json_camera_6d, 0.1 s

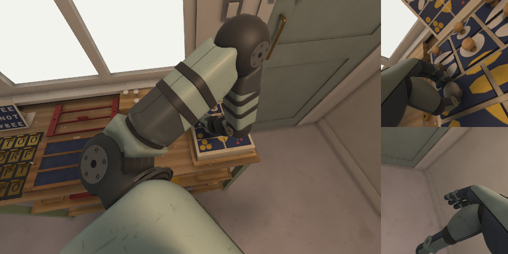R 519 247 266, 0 52 85, 73 -58 36, 81, tips 13 -10 103, 18 89 104, 3 90 105, -11 90 102. L 80 9 713, 0 53 85, 44 76 -47, 22, tips 13 -22 104, 20 -57 105, 5 -57 105, -8 -34 52. Base. Head 47 58. Camera 716, 0 -52 -85
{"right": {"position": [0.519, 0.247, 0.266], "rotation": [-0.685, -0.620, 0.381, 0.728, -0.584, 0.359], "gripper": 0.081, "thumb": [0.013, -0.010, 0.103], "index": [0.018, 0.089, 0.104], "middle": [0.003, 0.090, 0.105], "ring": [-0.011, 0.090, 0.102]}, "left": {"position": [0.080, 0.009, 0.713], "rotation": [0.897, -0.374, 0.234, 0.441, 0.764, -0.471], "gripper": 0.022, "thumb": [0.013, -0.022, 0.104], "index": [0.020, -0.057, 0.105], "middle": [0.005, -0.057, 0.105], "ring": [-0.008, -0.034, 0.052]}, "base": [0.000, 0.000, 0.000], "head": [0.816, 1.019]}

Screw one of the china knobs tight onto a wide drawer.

{"right": {"position": [0.518, 0.247, 0.266], "rotation": [-0.685, -0.620, 0.382, 0.728, -0.584, 0.358], "gripper": 0.081, "thumb": [0.013, -0.010, 0.103], "index": [0.018, 0.089, 0.104], "middle": [0.003, 0.090, 0.105], "ring": [-0.011, 0.090, 0.102]}, "left": {"position": [0.080, 0.009, 0.714], "rotation": [1.000, -0.005, 0.002, 0.005, 0.851, -0.526], "gripper": 0.007, "thumb": [0.014, -0.041, 0.099], "index": [0.019, -0.049, 0.103], "middle": [0.005, -0.049, 0.102], "ring": [-0.008, -0.034, 0.051]}, "base": [0.000, 0.000, 0.000], "head": [0.814, 1.018]}
